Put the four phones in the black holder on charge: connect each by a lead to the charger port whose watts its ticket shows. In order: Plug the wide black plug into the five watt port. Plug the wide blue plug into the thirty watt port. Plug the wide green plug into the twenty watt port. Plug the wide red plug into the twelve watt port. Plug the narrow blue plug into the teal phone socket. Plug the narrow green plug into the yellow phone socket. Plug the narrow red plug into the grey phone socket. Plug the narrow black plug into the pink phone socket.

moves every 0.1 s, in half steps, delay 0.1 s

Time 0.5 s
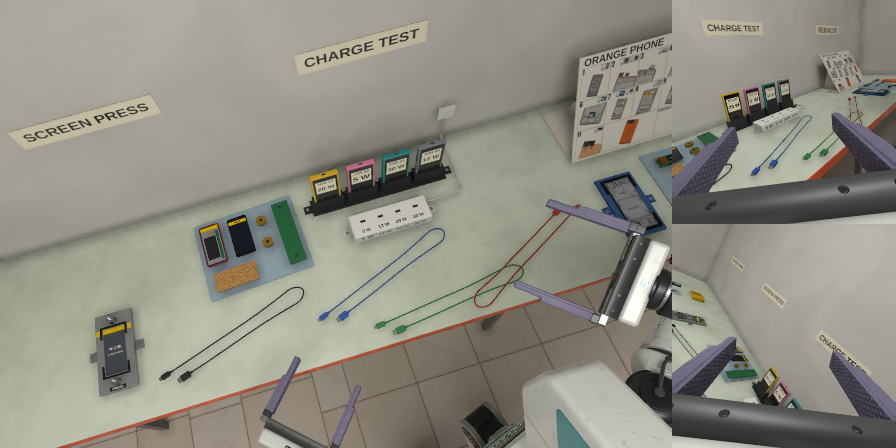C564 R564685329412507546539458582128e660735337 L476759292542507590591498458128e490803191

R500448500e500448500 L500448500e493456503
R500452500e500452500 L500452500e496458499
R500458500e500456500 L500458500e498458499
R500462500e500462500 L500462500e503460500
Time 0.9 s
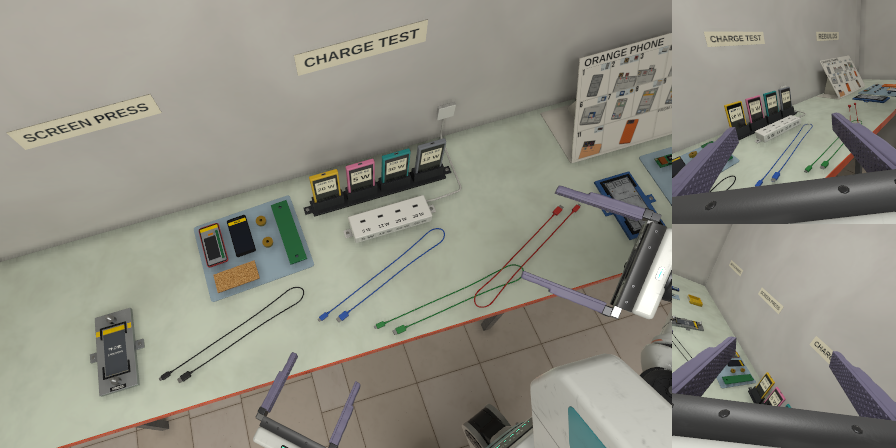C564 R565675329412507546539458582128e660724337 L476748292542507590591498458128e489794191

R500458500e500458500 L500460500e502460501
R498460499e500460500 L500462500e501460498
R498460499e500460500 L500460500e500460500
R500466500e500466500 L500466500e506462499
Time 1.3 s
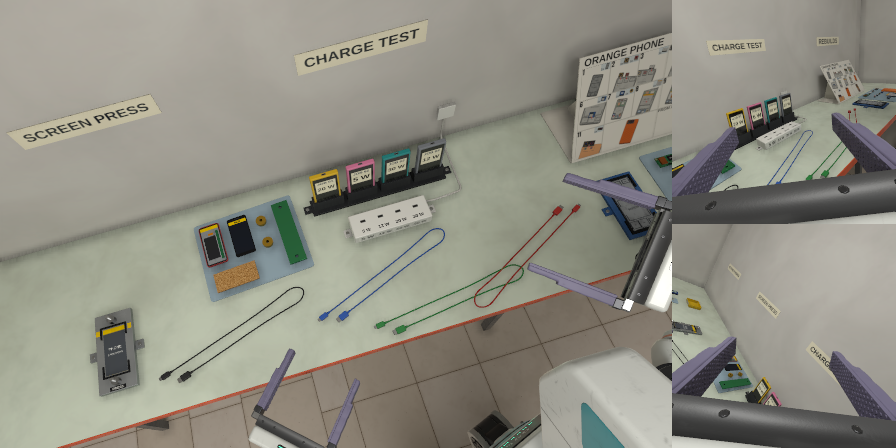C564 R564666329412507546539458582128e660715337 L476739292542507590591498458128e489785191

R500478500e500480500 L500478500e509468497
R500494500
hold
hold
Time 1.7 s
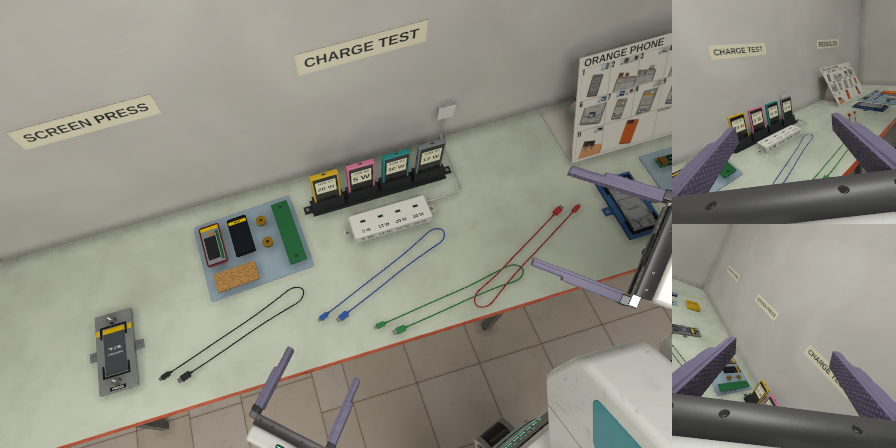C564 R564662329412507546539458582128e660710337 L476736292542507590591498458128e490778191

hold
hold
B503500498
B513500490
B529499478
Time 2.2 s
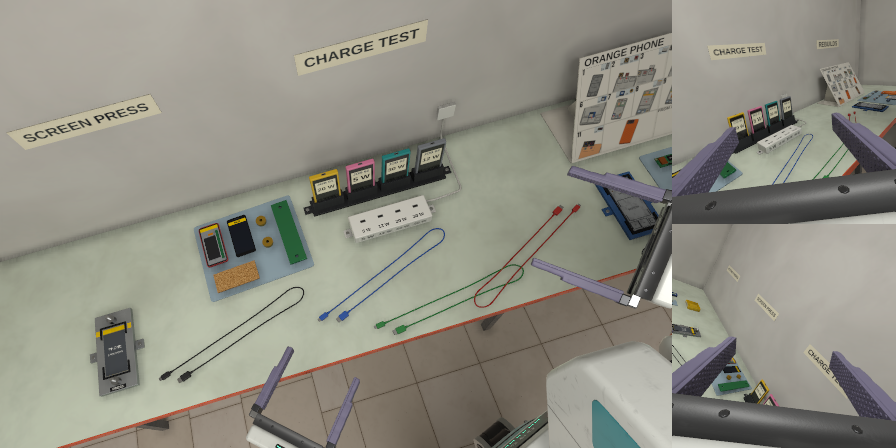C564 R565662329412507546540458582128e660710337 L476735292543507590591498458128e490778191

R498502506 B543499467
B550499462
L500500503 B548498463
B539498469
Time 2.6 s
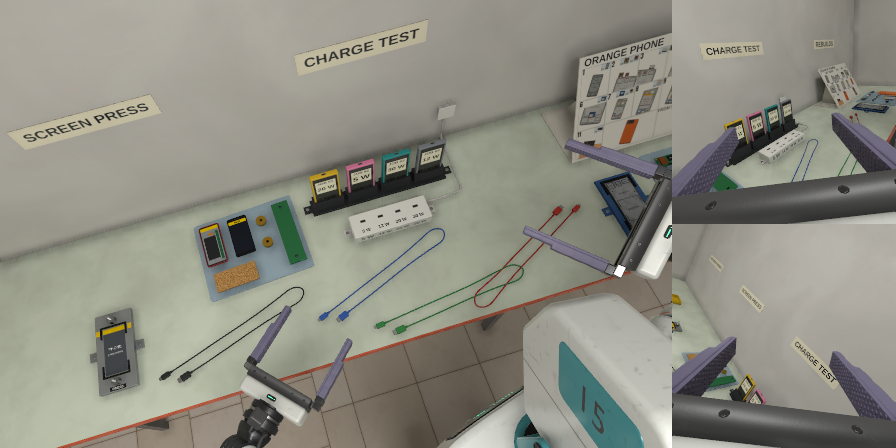C564 R565662344416507554547458578128e661710343 L473736315550507586586498450128e478778213

B525499480
L501498496
hold
hold
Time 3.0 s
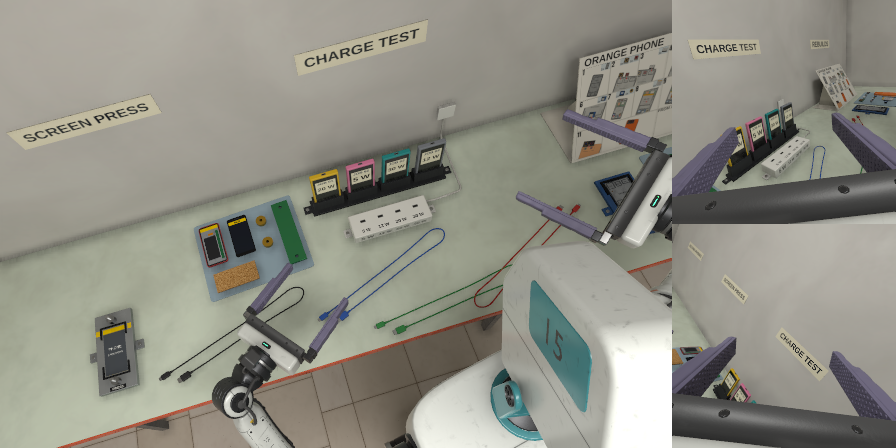C564 R566662355420507559551458575128e662710348 L473736332556507582583497444128e471778230

hold
hold
hold
hold
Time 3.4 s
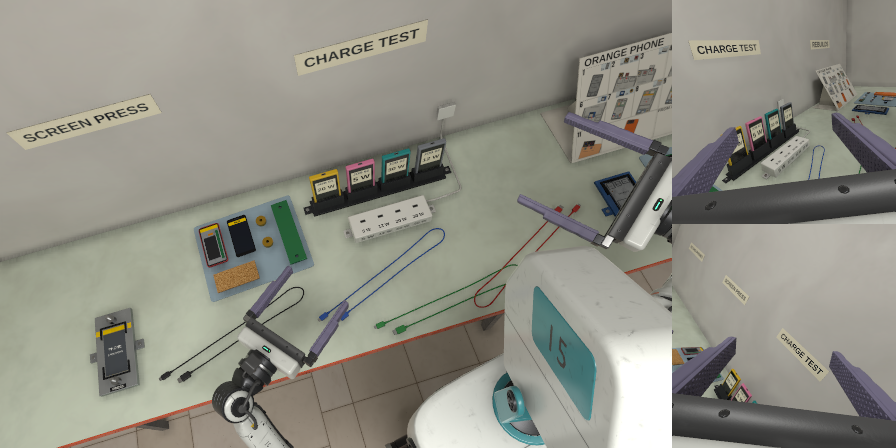C564 R566662354420507559551458575128e662710347 L473736330556507583583498444128e471778229

hold
L503496502501502498500
L508488503502504497500
L515476506505506493500e488496504
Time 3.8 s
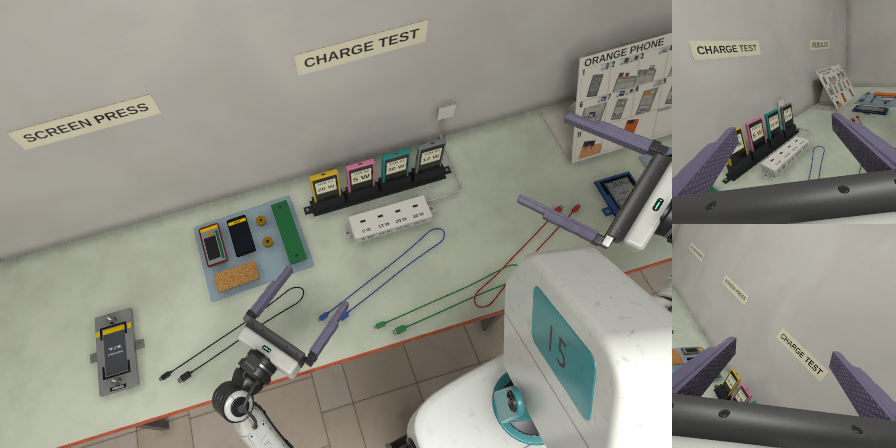C564 R566662354420507559551458575128e662710347 L473735331556507583583498444128e471778229

L523466509507510490500e482492502
L530458509509514487500e478490507
L533448508510516485500e473488511
L536440508509518480500e469486513
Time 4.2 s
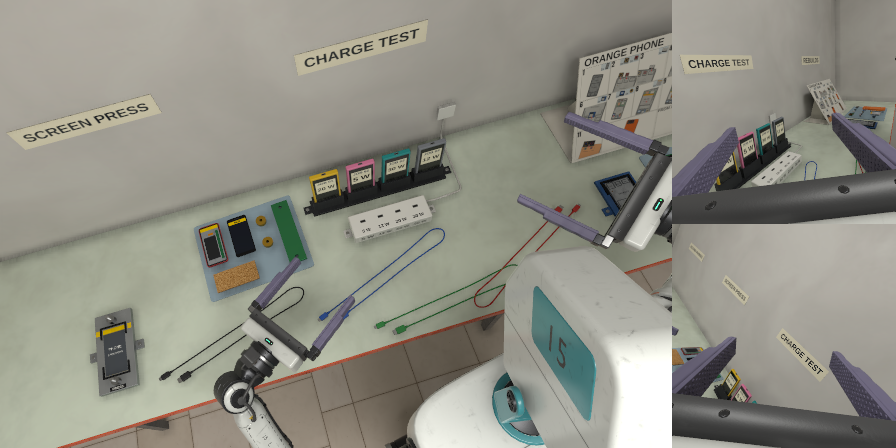C564 R566662354420507559551458575128e662710347 L478728332562498578578495438128e467777230

L539434507507520476500e465482515
L539430507505522472500e463478515
L536428508503522468500e460474516
L532428510499522463500e457470516
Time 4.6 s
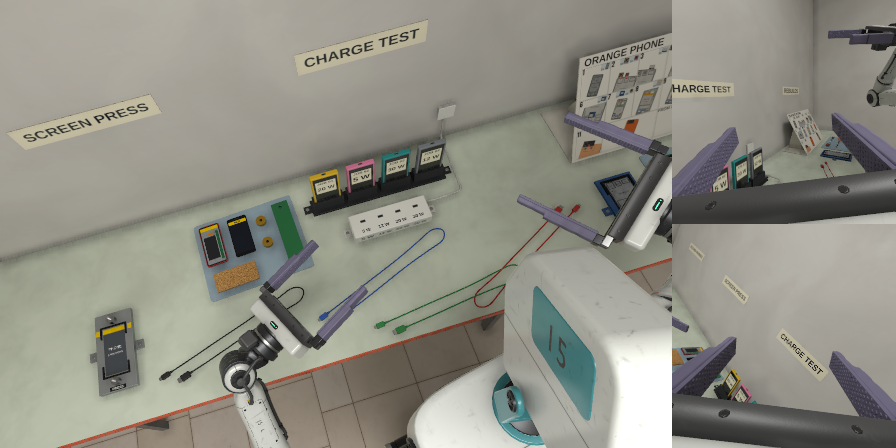C564 R566662354420507559551458575128e662710347 L486714334572483567566486426128e459773234

L524430514493522458500e454466517
L513438524486522456500e454462517
L500448534478518455500e454456514
L488460545469514454500e454452510
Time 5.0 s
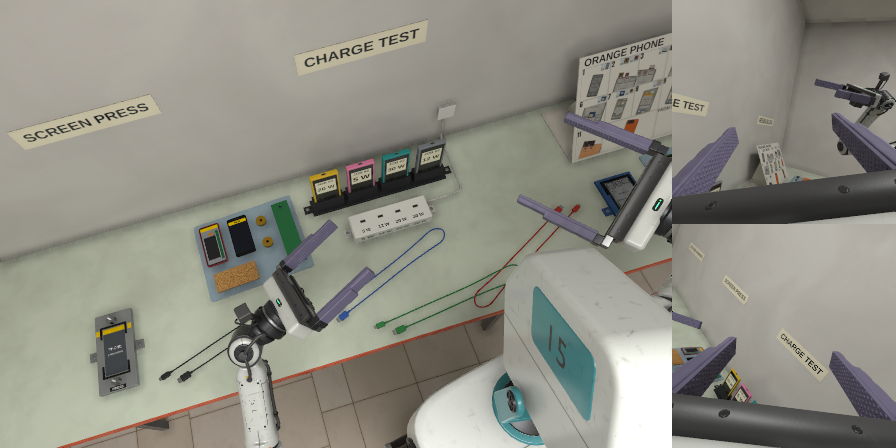C564 R566662354420507559551458575128e662710347 L492699338574464556545464418128e449765237

L473478559463508452500e453448504
L457498575456502452500e454444502
L441524588447496451500e456442496
L420552593441488452500e460438491
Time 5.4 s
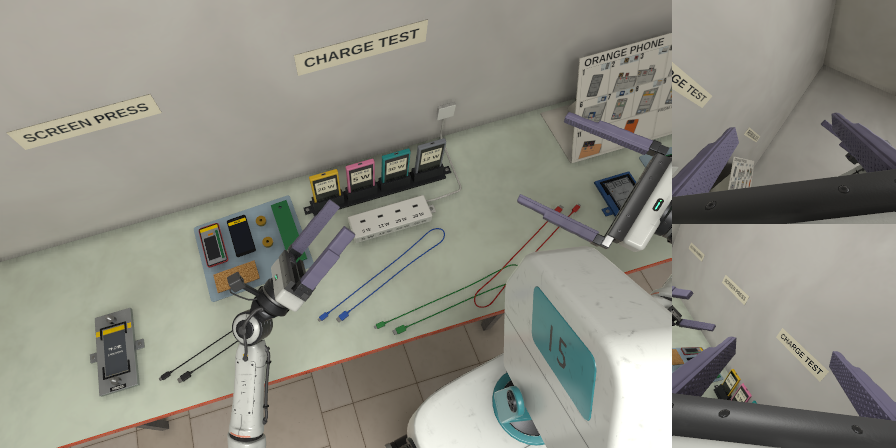C564 R566662354420507559551458575128e662710347 L486694351564455563520431431128e439754239

L400582591436478453500e461436485
L378610583431470452500e465434480
L356638563427464454500e470434477
L334662535426456456500e475434470
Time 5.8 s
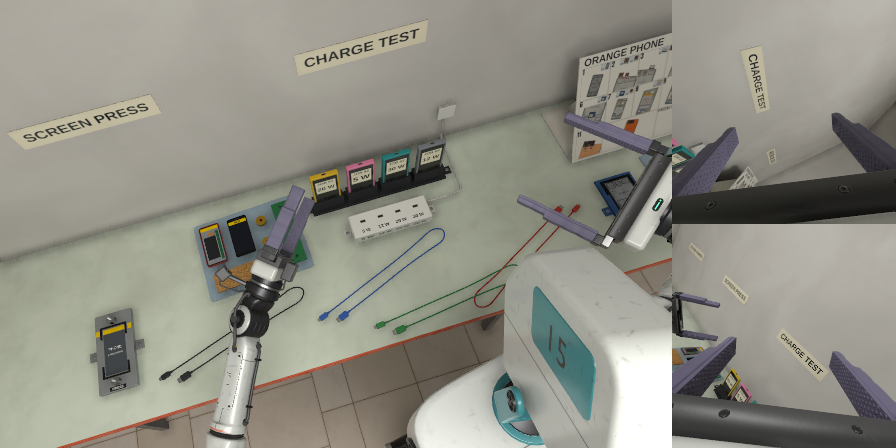C564 R566662354420507559551458575128e662710347 L465711370538472588495404472128e431740237

L321676505427446459500e481440472
L337672486431444474500e486454488
L372650481439452494500e492472511
L402628476441460505500e494482525
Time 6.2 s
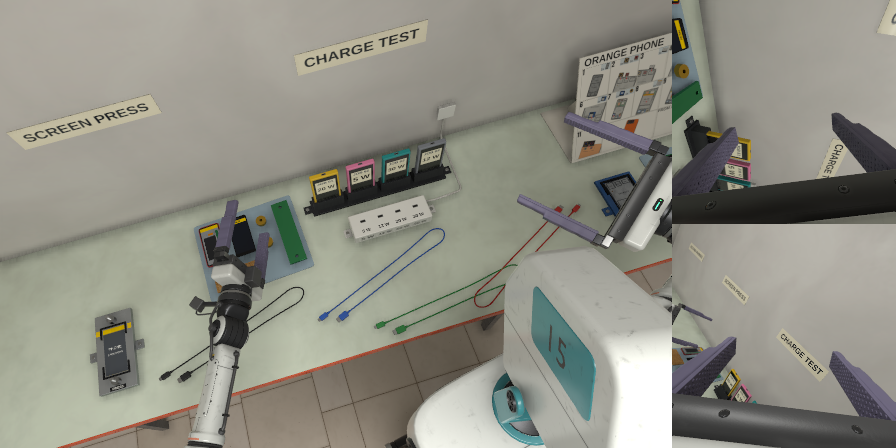C564 R566662354420507559551458575128e662710347 L429747373500518598468407517128e426728232

L420614464441466508500e495484531
L430606446441470508500e497486529
L439594433441474508500e498486528
L447582422442478506500e498484528
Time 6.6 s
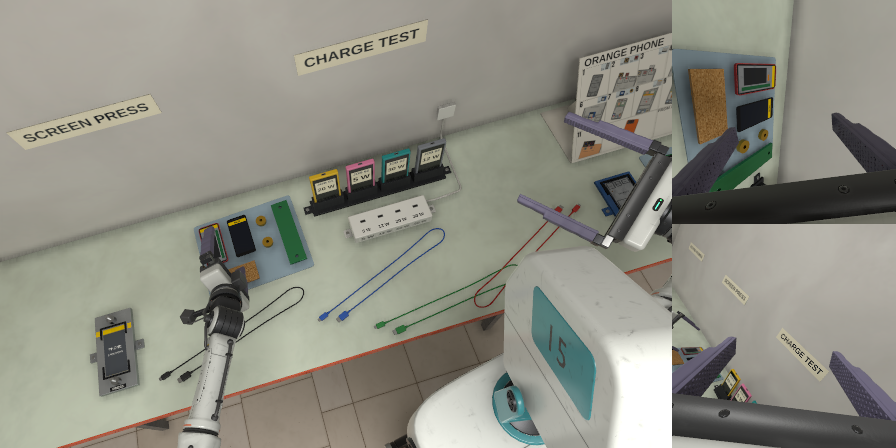C564 R566662354420507559551458575128e662710347 L409773365474557578463420546128e425724238

L454566412444480507500e497480525
L463552406445482506500e498482523
L471538405446482504500e499478526
L478526406450484502500e500482522
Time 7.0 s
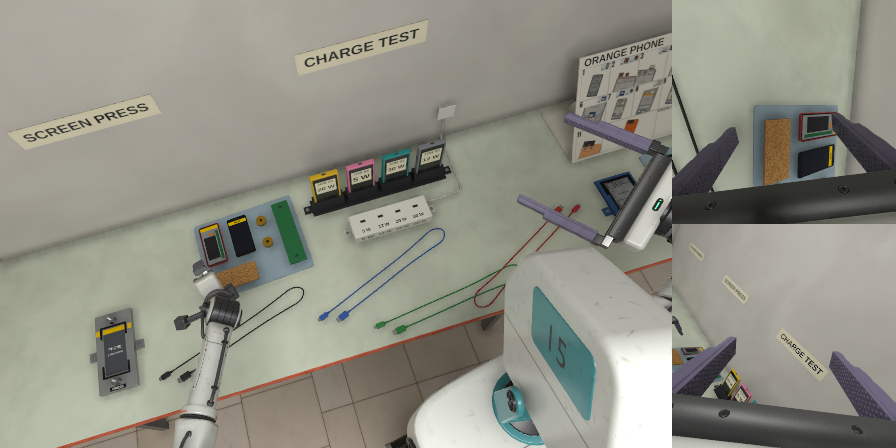C564 R566662354420507559551458575128e662710347 L399788346462582543457443570128e425720243

L482514410453488501500e500480522
L486504412456490501500e500484517
L491496418458490500500e501484520
L495492426464490499500e500482517
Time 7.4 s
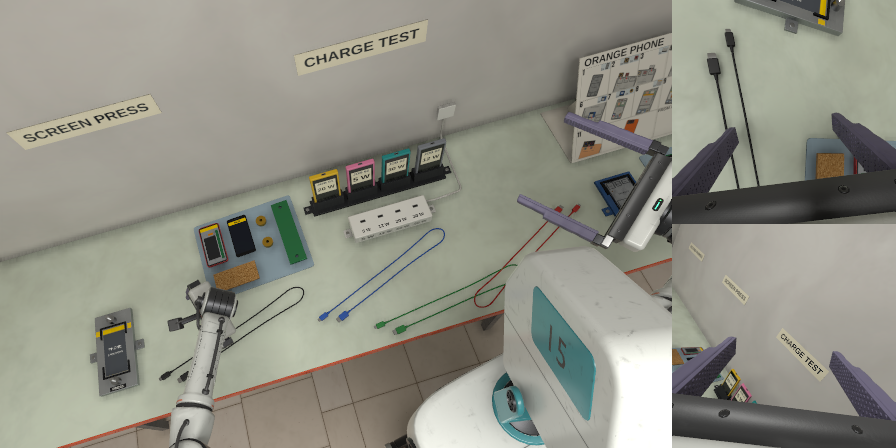C564 R566662354420507559551458575128e662710347 L395792326458591508450470581128e425716247

L497486437468492500500
L499484446472494498500
L500486454477494498500
L498488464483494500500e501490506
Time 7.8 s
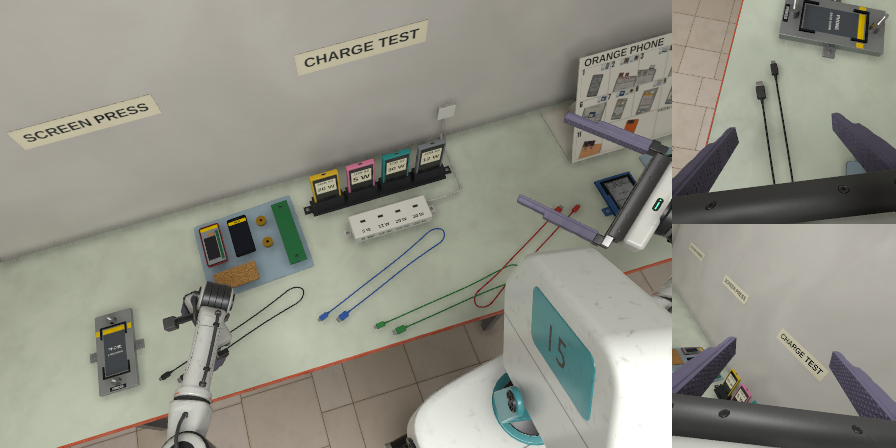C564 R566662354420507559551458575128e662710347 L395789312460590484445491583128e425713249

L500490476487496498500e501490506
L501492484491498499500e500492503
hold
hold
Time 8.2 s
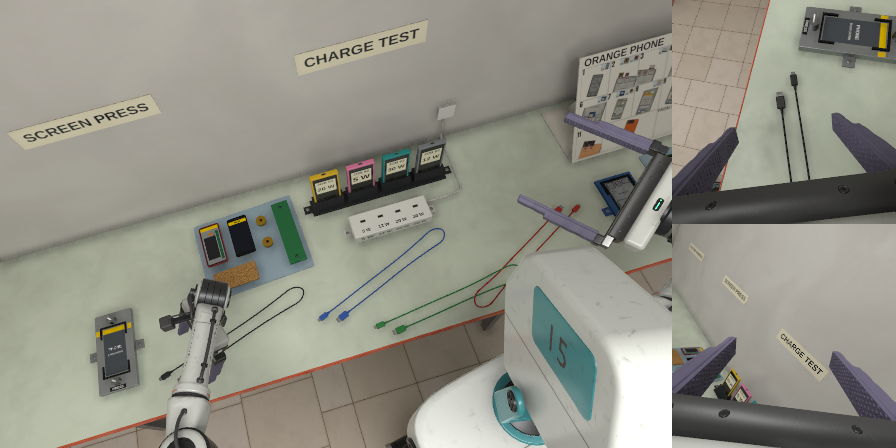C564 R566662354420507559551458575128e662710347 L395787306461588473443500582128e425711250

hold
L497506498500500500460
L495514494500500500460
L491518491500500500460
L492518494500500500460
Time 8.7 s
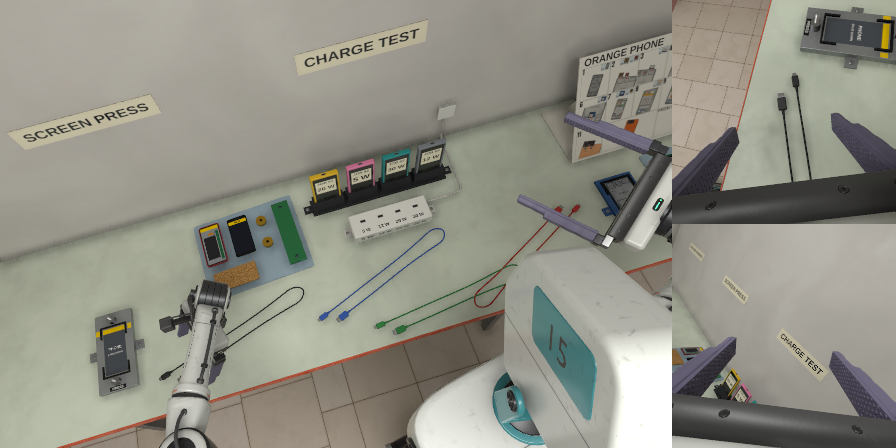C564 R566662354420507559551458575128e662710347 L394788305461588473443500582116e425712250

L492516494500500500460
L492516494500500500460
L493516493500500500469
L491520491
